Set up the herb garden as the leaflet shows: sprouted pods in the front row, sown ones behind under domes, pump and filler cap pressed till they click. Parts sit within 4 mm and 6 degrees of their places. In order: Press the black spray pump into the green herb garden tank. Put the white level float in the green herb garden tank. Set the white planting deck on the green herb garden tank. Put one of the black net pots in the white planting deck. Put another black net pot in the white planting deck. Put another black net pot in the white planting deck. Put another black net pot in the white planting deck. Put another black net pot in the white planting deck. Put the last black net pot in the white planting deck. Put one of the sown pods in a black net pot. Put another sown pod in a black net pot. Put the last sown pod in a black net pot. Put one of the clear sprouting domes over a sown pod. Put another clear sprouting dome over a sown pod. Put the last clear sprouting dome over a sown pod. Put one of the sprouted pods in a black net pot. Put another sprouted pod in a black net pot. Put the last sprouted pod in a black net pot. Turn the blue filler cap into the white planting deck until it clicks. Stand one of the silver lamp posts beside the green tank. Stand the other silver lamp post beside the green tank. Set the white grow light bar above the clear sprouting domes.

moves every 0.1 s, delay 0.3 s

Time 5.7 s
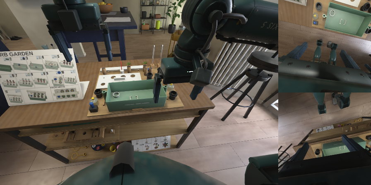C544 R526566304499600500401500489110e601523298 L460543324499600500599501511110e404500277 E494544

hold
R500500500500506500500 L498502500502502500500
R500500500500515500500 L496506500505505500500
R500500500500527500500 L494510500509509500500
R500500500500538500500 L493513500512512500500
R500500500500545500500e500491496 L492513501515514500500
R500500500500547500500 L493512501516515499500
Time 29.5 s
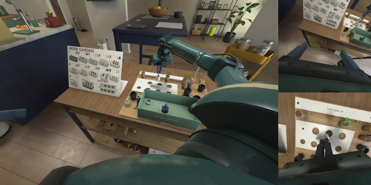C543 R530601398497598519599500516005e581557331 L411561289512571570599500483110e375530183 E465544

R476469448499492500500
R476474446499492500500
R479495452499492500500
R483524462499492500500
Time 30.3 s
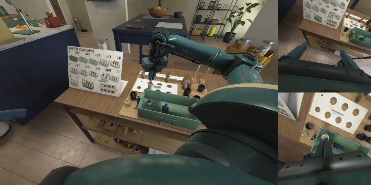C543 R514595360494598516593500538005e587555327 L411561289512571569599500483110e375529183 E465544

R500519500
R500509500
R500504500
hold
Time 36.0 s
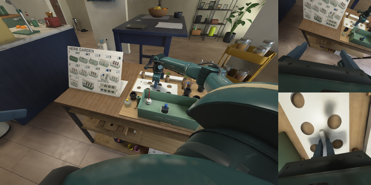C543 R529632397499600500528500596012e570566334 L411561289512571570599500483110e375530183 E465544

R500459495
R502446489
R505446474
R508454459
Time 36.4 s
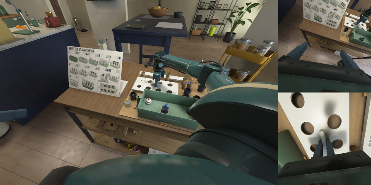C543 R529624396499600500528500596012e573563333 L411561289512571569599500483110e375530182 E465544

R510466447
R512476440
R512483437
R512486436
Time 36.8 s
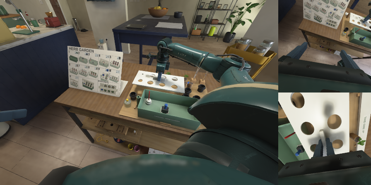C543 R533605381500600501528499596012e587555327 L411561289512571569599500483110e374530183 E465544

R511489436
R511494440
R508502457498500499500
R504509476
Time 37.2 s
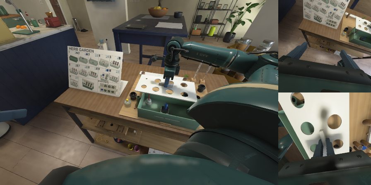C543 R537599355499600501528499596012e602546315 L411561289512571569599500483110e374530183 E465544

R501509490499500500500
R501505495
hold
R500500499
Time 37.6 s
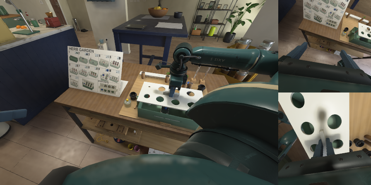C543 R540601343500600500528500596012e607541308 L411562289512571569599500483110e375530182 E465544

hold
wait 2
R501505500
R501511501500500501500
R501519501
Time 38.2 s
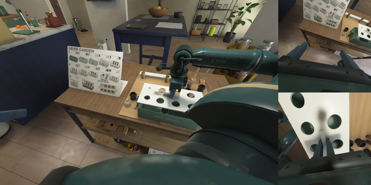C543 R540601342500600500528500596012e607541308 L411561289512571570599500483110e374530183 E465544

R500522500
R500521500
R500515500
R500508500
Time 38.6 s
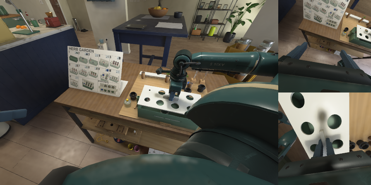C543 R540609342499600500528500596012e607541308 L411561289512571569599500483110e374530183 E465544

hold
hold
hold
R500499500
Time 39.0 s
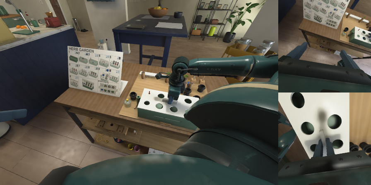C543 R540613343499600500528500596012e606542309 L411562289512571570599500483110e375530183 E465544

hold
hold
hold
R500500500500500500510
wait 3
R500496500
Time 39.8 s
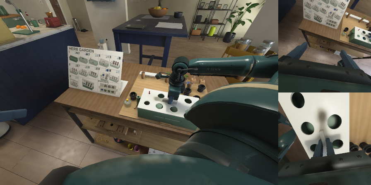C543 R540613343499600500528500596021e606542309 L411561289512571570599500483110e375530183 E465544

R500486500
R506477505500503500500
R521474518500511500500
R535481531500519500500
